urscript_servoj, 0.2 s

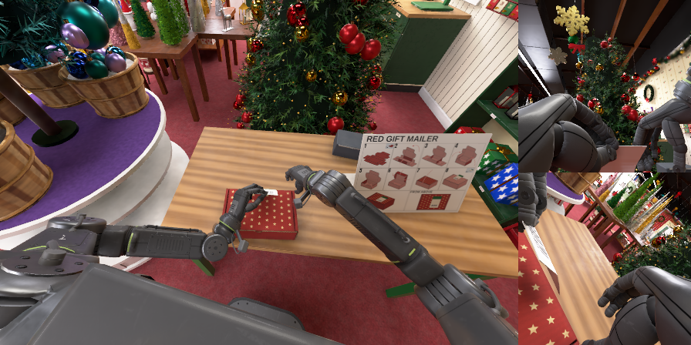R joints 37 26 -58 104 24 -57 24, 519 7 142, 19 9 -98, 76 62 20, 37, tips 13 13 105, 18 65 106, 4 60 105, -10 64 102, -23 63 92. L joints 23 50 -82 115 95 61 -23, 434 89 179, 71 -63 -32, -60 -30 -75, 0, tips 12 -36 103, 19 -41 103, 5 -44 104, -9 -37 47, -18 -35 42. Torso joints 799. Base. Head 15 52. Camera 126 20 683, 60 16 -78, 26 -97 0
servoj([0.6440, 0.4456, -1.0135, 1.8164, 0.4197, -0.9908, 0.4200]) # right
rq_move(138) # right
set_thumb([0.013, 0.013, 0.105]) # right
set_index([0.018, 0.065, 0.106]) # right
set_middle([0.004, 0.060, 0.105]) # right
set_ring([-0.010, 0.064, 0.102]) # right
set_little([-0.023, 0.063, 0.092]) # right
servoj([0.3987, 0.8759, -1.4243, 2.0000, 1.6595, 1.0623, -0.4014]) # left
rq_move(255) # left
set_thumb([0.012, -0.036, 0.103]) # left
set_index([0.019, -0.041, 0.103]) # left
set_middle([0.005, -0.044, 0.104]) # left
set_ring([-0.009, -0.037, 0.047]) # left
set_little([-0.018, -0.035, 0.042]) # left
set_torso([0.799])
set_base([0.000, 0.000, 0.0000])
set_head([0.2630, 0.8995])

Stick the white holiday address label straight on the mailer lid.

servoj([0.6431, 0.4446, -1.0131, 1.8152, 0.4180, -0.9879, 0.4200]) # right
rq_move(165) # right
set_thumb([0.013, 0.018, 0.105]) # right
set_index([0.018, 0.059, 0.106]) # right
set_middle([0.004, 0.055, 0.105]) # right
set_ring([-0.010, 0.059, 0.102]) # right
set_little([-0.023, 0.058, 0.092]) # right
servoj([0.3979, 0.8671, -1.4241, 1.9964, 1.6607, 1.0598, -0.4016]) # left
set_thumb([0.019, -0.063, 0.086]) # left
set_index([0.015, -0.024, 0.093]) # left
set_middle([0.004, -0.030, 0.095]) # left
set_ring([-0.009, -0.036, 0.046]) # left
set_base([0.000, 0.000, 0.0005])
